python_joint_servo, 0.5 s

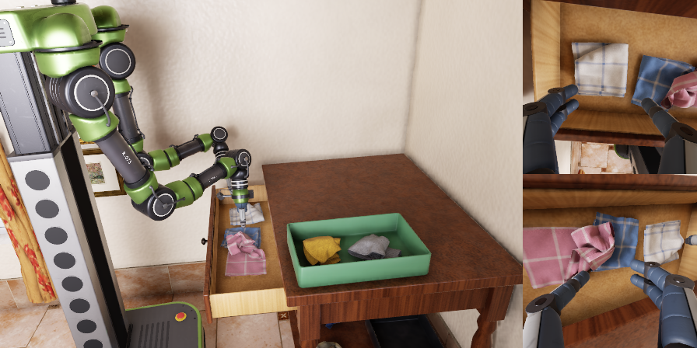R joints -38 14 83 -18 -112 -51, 454 73 761, 3 30 -95, 8 95 30, 57, tips 0 -38 146, 12 36 147, -12 37 146. L joints 23 -5 104 42 -106 67, 443 286 762, 21 -2 -98, -8 -100 0, 90, tips 0 54 146, 12 -53 147, -12 -52 147. Torso joints 601. Base. Camera 363 -1187 1542, 12 89 -43, 99 -16 -5
right.servo_j([-0.667, 0.251, 1.450, -0.305, -1.955, -0.898])
right.gripper.move(0.057)
right.move_thumb(0.000, -0.038, 0.146)
right.move_index(0.012, 0.036, 0.147)
right.move_middle(-0.012, 0.037, 0.146)
left.servo_j([0.409, -0.088, 1.813, 0.732, -1.848, 1.165])
left.gripper.move(0.090)
left.move_thumb(0.000, 0.054, 0.146)
left.move_index(0.012, -0.053, 0.147)
left.move_middle(-0.012, -0.052, 0.147)
torso.move(0.601)
base.move(0.000, 0.000, 0.000)

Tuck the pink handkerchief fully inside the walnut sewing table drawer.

right.servo_j([-0.612, 0.183, 1.511, -0.387, -1.980, -0.978])
right.gripper.move(0.058)
right.move_index(0.012, 0.037, 0.147)
left.move_index(0.012, -0.052, 0.147)
left.move_middle(-0.012, -0.053, 0.147)
